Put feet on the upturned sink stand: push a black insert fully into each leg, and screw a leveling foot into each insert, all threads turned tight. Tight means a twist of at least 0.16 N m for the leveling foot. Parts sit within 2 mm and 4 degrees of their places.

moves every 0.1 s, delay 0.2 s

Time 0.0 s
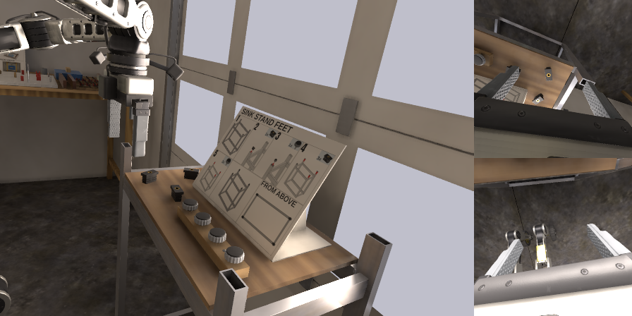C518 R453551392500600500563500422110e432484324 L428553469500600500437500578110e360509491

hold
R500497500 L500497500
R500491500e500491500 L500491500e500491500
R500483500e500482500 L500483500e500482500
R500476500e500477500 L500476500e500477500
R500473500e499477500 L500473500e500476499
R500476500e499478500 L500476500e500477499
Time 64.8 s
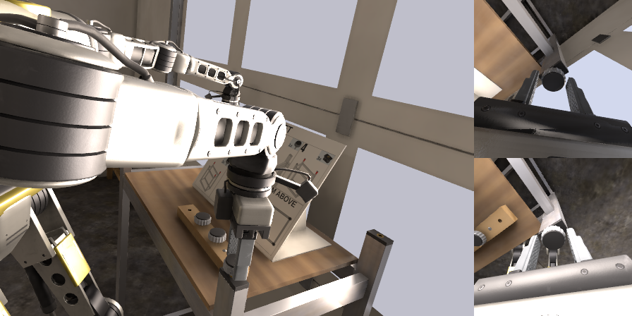C518 R509581353500600500524500403047e470515294 L499581553500600500527500596047e440514513

R500500499500500500484 L500500500500500500484
hold
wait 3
R500500500500500500490 L500500499500501500490
hold
hold
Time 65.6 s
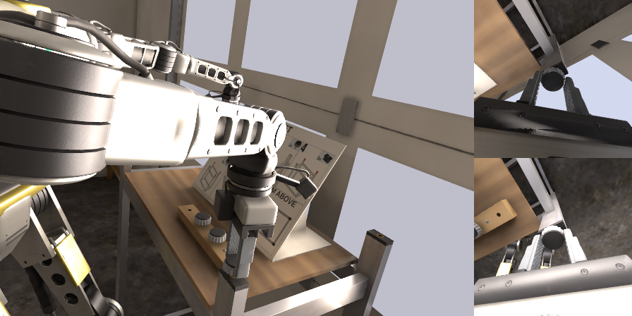C518 R509581353500600500529500404037e470514294 L500581553500600500522500598038e440514513

R500500500500524500500 L500501500499523500500e502497499
R500501500500547500500 L500501500499546501500
R500501500500556500500 L500501499500556501500
R500501500500556500500 L500500499500556500500
R500501500500556500500 L499501499500557500500
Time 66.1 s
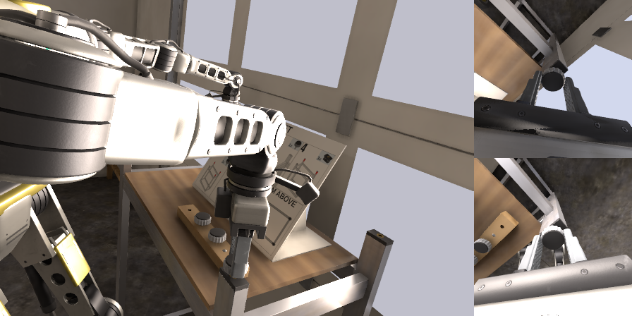C518 R509581353500600500495500400037e470514294 L500581553500600500553500585037e441513513

R500501501500556500500 L500501499500557500500
R500501501500557500500 L500501500500556500500
R500501501500557500500 L500501500499556500500
R500501501501557500500e500500500 L500501499500557500500
R500501501501556500500 L500501499500557500500
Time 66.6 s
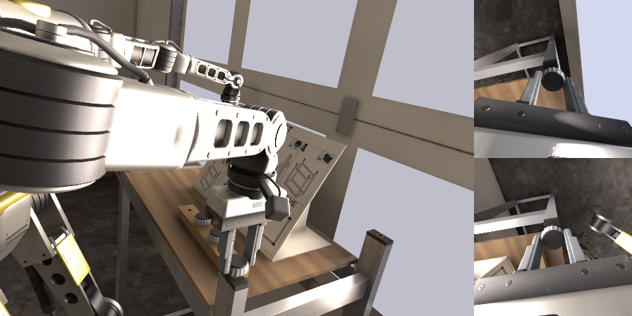C518 R509581353500600499412500453037e470515294 L499581553500600500600500497037e441514513

R500501501500556499500 L500501499499557500500
R500501501500557500500 L500501499499557501500
R501501501500557500500 L500501499500556501500
R501501501500556500500 L500501499500556500500
R501501501500556499500 L500501499499557500500
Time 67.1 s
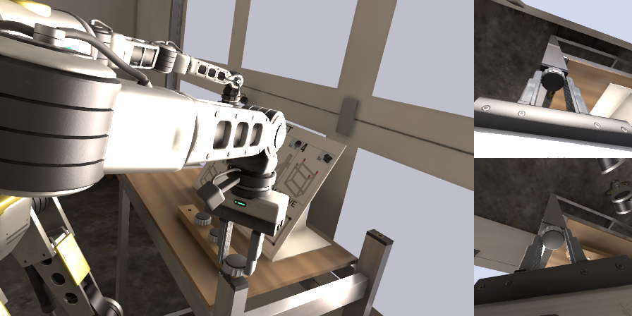C518 R509581353499600500421500562037e469516294 L499581553500600500538501407037e441514513

R501501500500557499500e499499498 L500501499499557500500
R501501500500557499500 L500501499499557501500e500497499
R501501500500557500500 L500501499499557501500
R501501500500557500500 L500501499500556501500
R501501500500556499500 L500501499500556500500
